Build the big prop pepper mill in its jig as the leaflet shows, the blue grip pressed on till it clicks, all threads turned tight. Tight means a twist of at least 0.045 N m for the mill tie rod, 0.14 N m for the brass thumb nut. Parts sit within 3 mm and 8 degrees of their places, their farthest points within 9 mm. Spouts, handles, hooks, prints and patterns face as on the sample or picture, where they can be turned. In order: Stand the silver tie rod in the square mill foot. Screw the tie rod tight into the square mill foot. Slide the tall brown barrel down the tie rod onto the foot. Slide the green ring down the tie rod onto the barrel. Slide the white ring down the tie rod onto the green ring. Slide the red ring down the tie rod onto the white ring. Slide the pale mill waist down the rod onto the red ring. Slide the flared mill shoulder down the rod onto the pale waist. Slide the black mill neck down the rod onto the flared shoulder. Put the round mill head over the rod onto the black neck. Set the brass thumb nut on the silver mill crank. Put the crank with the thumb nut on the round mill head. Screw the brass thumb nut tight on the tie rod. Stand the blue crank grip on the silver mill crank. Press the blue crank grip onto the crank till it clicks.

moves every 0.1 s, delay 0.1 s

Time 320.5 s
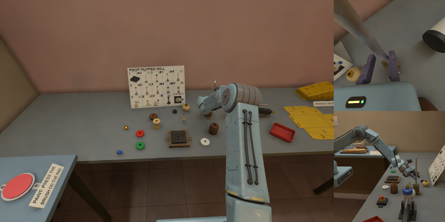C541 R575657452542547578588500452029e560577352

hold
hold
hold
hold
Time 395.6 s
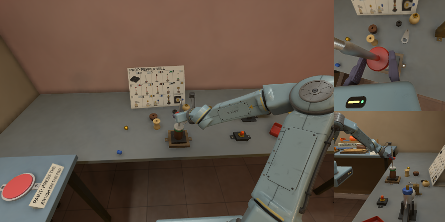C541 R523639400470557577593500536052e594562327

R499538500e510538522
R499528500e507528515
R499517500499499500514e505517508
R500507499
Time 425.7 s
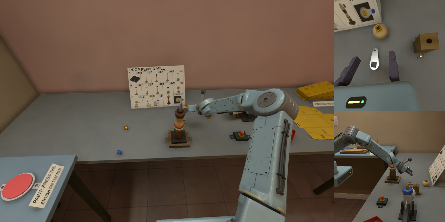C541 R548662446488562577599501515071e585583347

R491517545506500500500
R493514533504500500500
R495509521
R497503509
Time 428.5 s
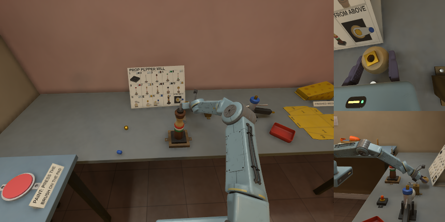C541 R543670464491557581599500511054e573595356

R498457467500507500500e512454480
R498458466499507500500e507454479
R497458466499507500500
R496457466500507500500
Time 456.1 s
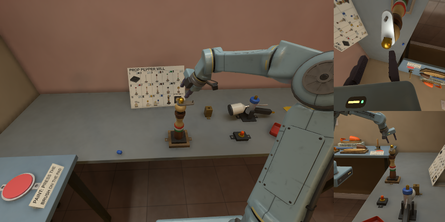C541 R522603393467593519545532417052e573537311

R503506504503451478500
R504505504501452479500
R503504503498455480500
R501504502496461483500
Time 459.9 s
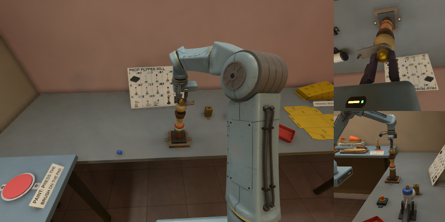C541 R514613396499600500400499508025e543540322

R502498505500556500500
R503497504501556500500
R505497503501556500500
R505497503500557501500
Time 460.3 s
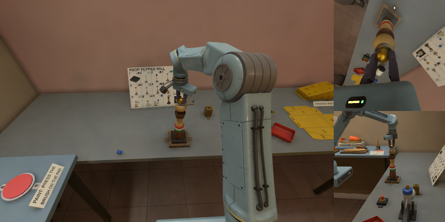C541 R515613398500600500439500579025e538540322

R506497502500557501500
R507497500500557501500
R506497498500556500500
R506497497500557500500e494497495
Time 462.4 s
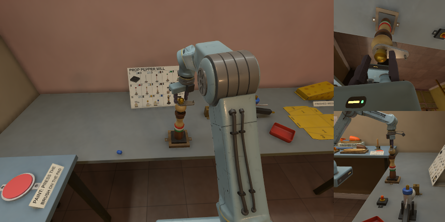C541 R521613399500600500579500561044e531539320

R492500505499443500500e512505509
R490501504499443500500e512504508
R491501502500444499500e509503506
R490500499500443499500
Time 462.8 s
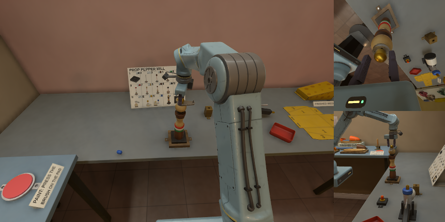C541 R517613401500600500507500600044e536541323

R490500497500444500500
R492500496500444500500
R493500494500444499500
R494500492499443499500
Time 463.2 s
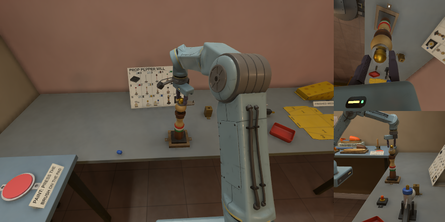C541 R514613400500600500430499571044e539541323

R496501491499444499500
R497501490500444500500e514498498
R499500490500444500500
R502500491500444499500
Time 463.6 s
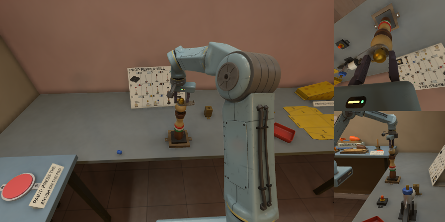C541 R512613396500600500400500495044e544540322

R504500491499444499500
R505500492499445499500
R507501493499446500500
R508501495499446500500e518501500
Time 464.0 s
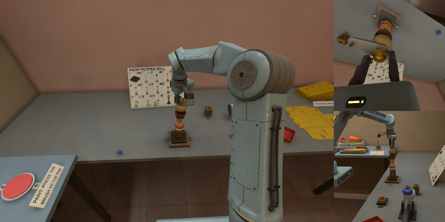C541 R514613392500600500436500423044e550539321

R509500497499447500500e519502501
R509500499500448500500e516503501
R508500500500448500500e515504502
R509501502499449500500
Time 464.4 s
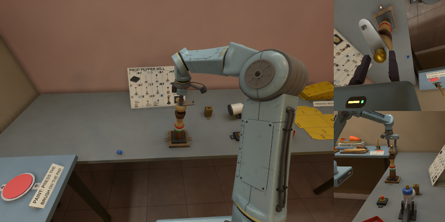C541 R518613391500600500510500400044e557540322

R509501504499449500500
R507500505500450500500
R505500506499451500500e514510509
R502501507499449499500e523520518
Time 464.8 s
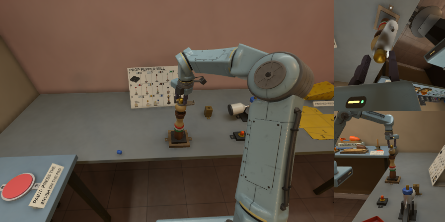C541 R521613393500600500575500434044e563544325

R499502509499447499500e530531525
R498501508499458500460e524530522
R498500504500480500460e510516511
R497500499500507500460e494495497
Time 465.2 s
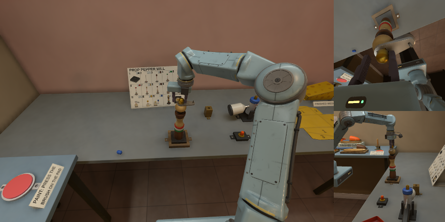C542 R521613396500600500600500493039e572554333

R497500496500533500466e478477485
R497499495501548500500e468470478
R497499495501552500500e473477482
R497498496501552500500
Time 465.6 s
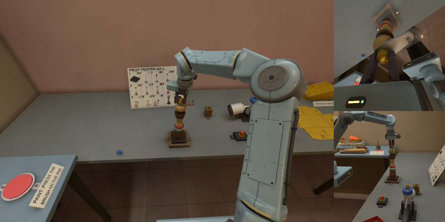C541 R520613394500600500584500446026e562544326

R496498497501553500500
R495498497501552500500
R494498498501551500500
R494498499501551500500
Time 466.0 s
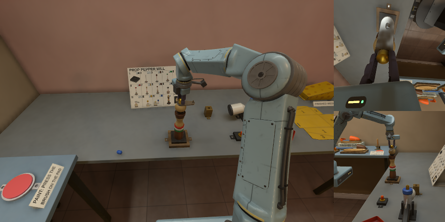C541 R518614393500600499523499403026e556541323

R494497501501552500500
R494497502501553500500
R495497503502554500500e489498498
R496497504502554500500
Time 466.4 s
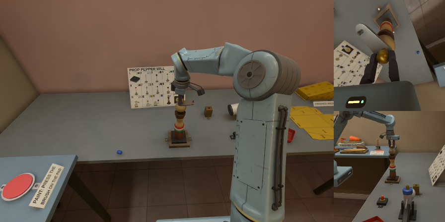C541 R515614393500600499447499415026e550540322

R497497505501554500500
R497497505501555500500
R498496505501554500500
R500496505501554500500
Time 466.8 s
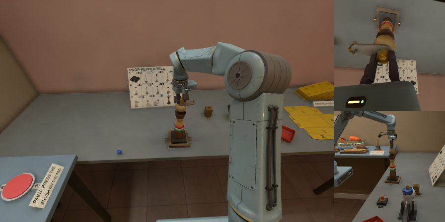C541 R514614395499600500402499480026e545540322

R501497506501555500500
R502497506500556500500
R503497505500556500500
R504497504500556500500
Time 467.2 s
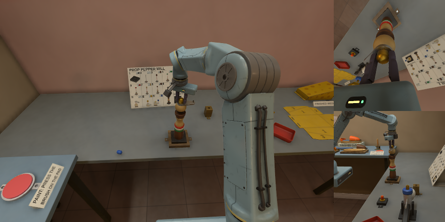C542 R515614398500600500419500559026e539540322

R505496502501556500500e493499498
R506496502501556501500
R507497501500557501500
R506497499500557501500
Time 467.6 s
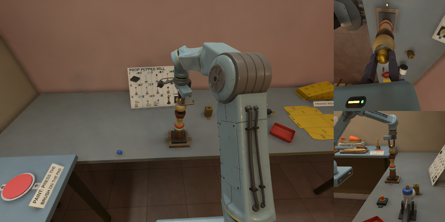C541 R517614399500600500490500600026e535540322

R506497498500556500500
R506496496500556501500
R505497496500557501500
R504497494500555501500
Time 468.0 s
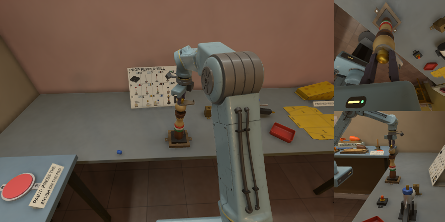C542 R519614398500600500568500573026e531539319

R503497494500554500500
R502497494500551500518
R501497496500532501500
R501498498500512501500
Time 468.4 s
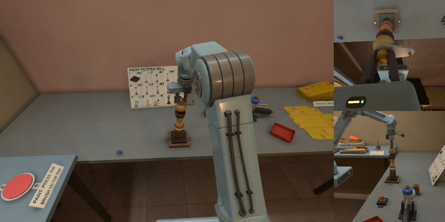C541 R521613396500600500600500507034e527538317

hold
hold
hold
R502501504500477499500e509501504
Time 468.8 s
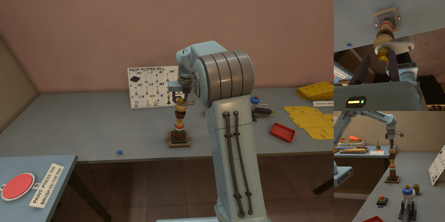C541 R521613396500600500600500502044e526538317

R504501507500455499500
R502501509500446500500
R496500508500444499500
R492500507500443499500
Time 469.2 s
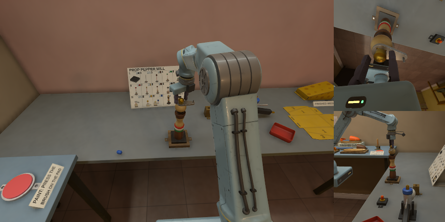C541 R521613399500600500572500569044e532539320

R492500505499443499500
R491500503499444500500
R490500501500444500500
R490500500500444499500e511502504
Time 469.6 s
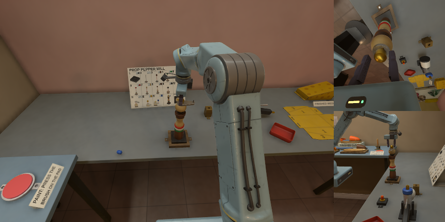C541 R517613401500600500495500600044e535541323

R491500498500445499500
R492501496499443500500
R492501493499443500500
R494500492500444499500
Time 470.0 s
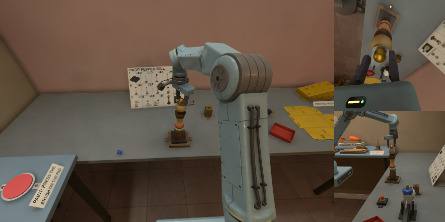C541 R513613399500600500423500564044e539541324

R496500491500443499500
R498500490500443500500
R500501490499444500500
R502500490499444499500e515498498
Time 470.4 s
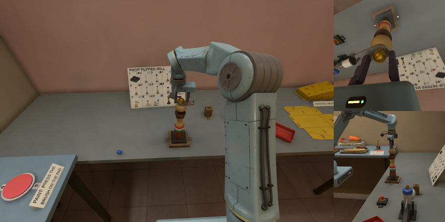C541 R512613395500600500401500484044e544540322

R503500491500445499500e516499498
R505501493500446500500
R507501494499447500500
R508500495499446500500
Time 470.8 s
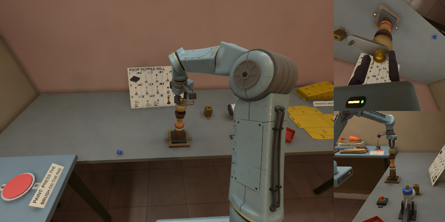C541 R514613392500600500444500417044e551539321

R508500496499447500500
R508500498500448499500
R509501501500449499500e516504504
R509501502499449500500e517506506
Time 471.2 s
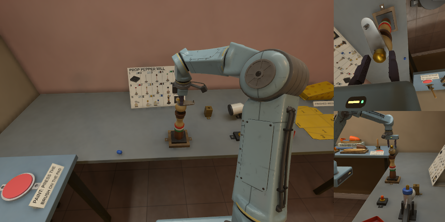C541 R518613391500600500518500402044e557540322

R509501504499449500500e516508506
R507500505499450500500
R506500506499450500500
R502501508499449500500e522519516
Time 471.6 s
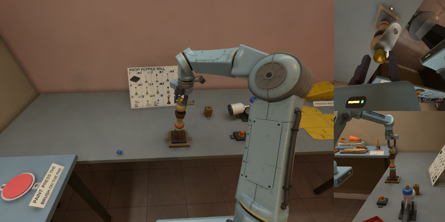C541 R521613393500600500581500442044e563544325

R498501508499448500500e531532525
R499501508499458500460e525530523
R498500504500480500460e510515512
R496499499500507500460e495496498
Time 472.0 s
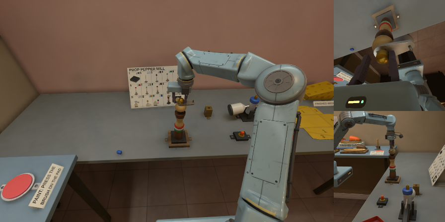C541 R521613396500600500600500494037e572554333

R497500496500533500462e480479486
R497500495501548500500e469471479
R497499495501552500500e465472478
R497499496501552500500e472480483
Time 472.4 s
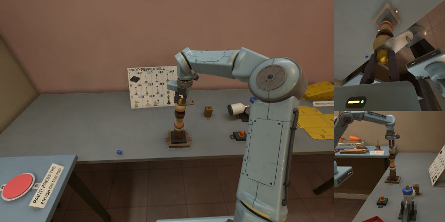C541 R520613394500600499579500438026e561544326

R496498497501551500500e482488490
R496498497501551500500e487493493
R494498498501552500500
R494498499501554500500
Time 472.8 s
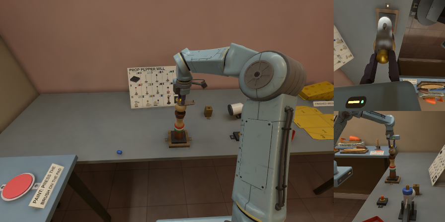C541 R518614393500600499513500401026e554540322

R494497501501553500500
R494497502501554500500
R495497503501553500500
R495497504501553500500
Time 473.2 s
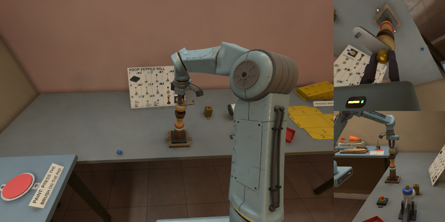C541 R515614393499600499438499421026e548539321

R497497505501554500500
R497497505501553500500
R499496505501554500500
R500496506501555500500e490500501
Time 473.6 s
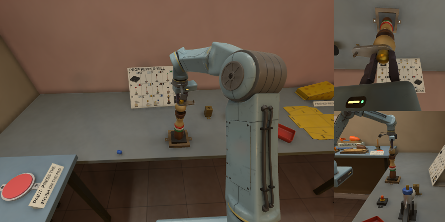C542 R514614396499600500400499490026e542539321

R501497506500556500500e491501501
R502497505500556500500e489501501
R503497504500556500500
R504497504500555500500
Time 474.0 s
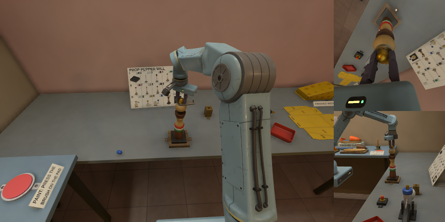C542 R515614398500600500426500567026e538540322

R506497503500556500500
R506497502500557500500
R506496500500557501500
R506497499500557501500
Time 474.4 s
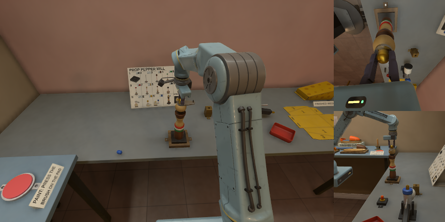C542 R517614399500600500500500600026e533540321

R506497498500557500500
R506497497500557500500
R505497496501558501500
R504497494501557501500e493497493
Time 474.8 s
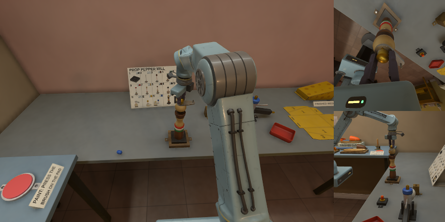C541 R520614398500600500574500567026e528539319

R503498493500557501500e492497493
R502499494500556501500
R500499495500542500500
R499499497500521500500
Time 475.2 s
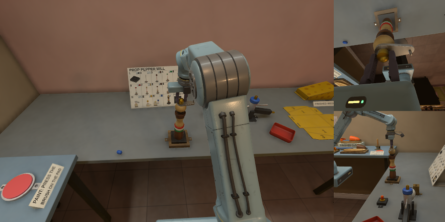C541 R521613396500600500600500497026e524538316

hold
hold
R500500500500500500518
hold
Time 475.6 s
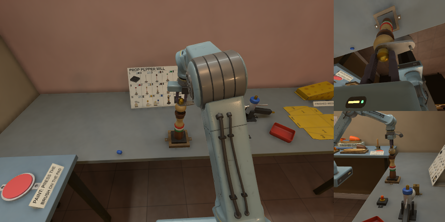C541 R520613396500600500600500493026e523538316

hold
hold
hold
hold
R501489499
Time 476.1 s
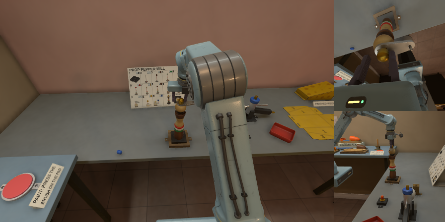C541 R520613396500600500600500493044e523538316

R502478499499500500497
R498474498
R491480496500497500500
R477489492501480501500
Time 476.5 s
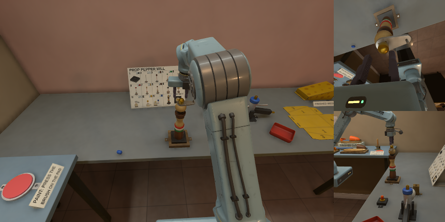C541 R520605395500600500600500493041e524537314

R465496490501462501500
R458506490501451501500
R455514491501445501500
R456519492501445501500
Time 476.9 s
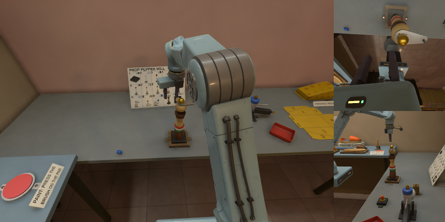C541 R505605391498600501587501550041e523536312

R457523493502445501500
R457526493503444501500
R460527492503444501500e497508511
R461529492503445501500e497510514
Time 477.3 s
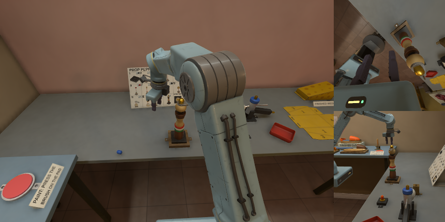C541 R486615388495600502522499598041e520539315

R462531492504445501500e495511515
R463532491504445501500e494513515
R465532490505445500500e493515516
R466533490506444500500
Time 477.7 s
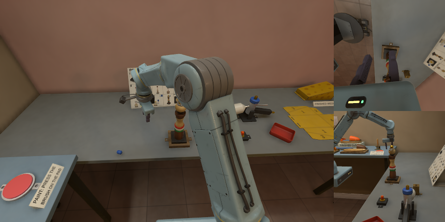C541 R470629384492600502443494582041e517545322

R466534489506445500500
R467535488505445500500
R468536488506445500500
R469536487507445500500
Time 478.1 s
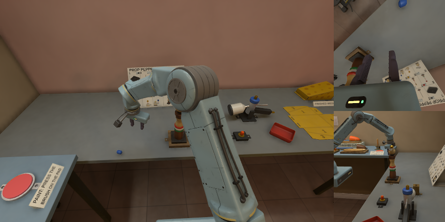C541 R455643379489599503401489513041e513553329

R470537486507444500500
R471538486508445500500
R473537486508446500500e490527517
R475537485508447500500e489529516
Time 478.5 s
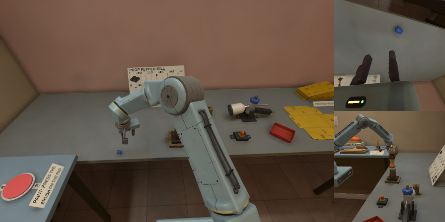C541 R443659373485599503425491435041e508564337

R478536487508452500500e488528513
R484529489506467500500e489521508
R490519494503484500500e491513504
R496509498e495506502
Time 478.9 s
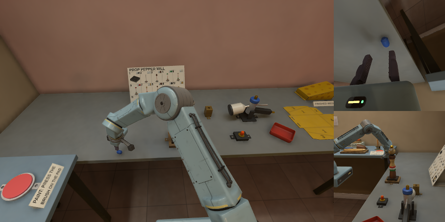C541 R434673367483598504475499403041e503574341

R499502499501499500500e499501500
hold
hold
R500500501
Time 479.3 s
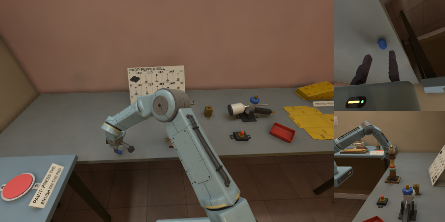C541 R434674367483598504477500403041e503574341

hold
hold
hold
R500507500
R501514501
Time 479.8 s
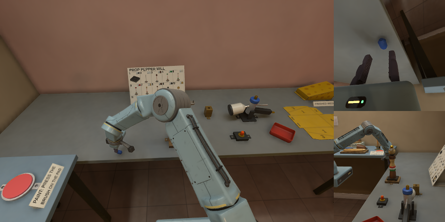C541 R433675367483598504477500403041e503575341

R501519501500501500500
R501520501
R500517502
R501513503500500500460
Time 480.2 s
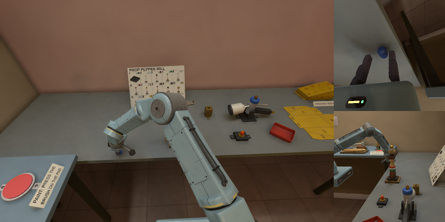C541 R434683368483598504476500403041e501579343

R501506502
R501502502
hold
hold
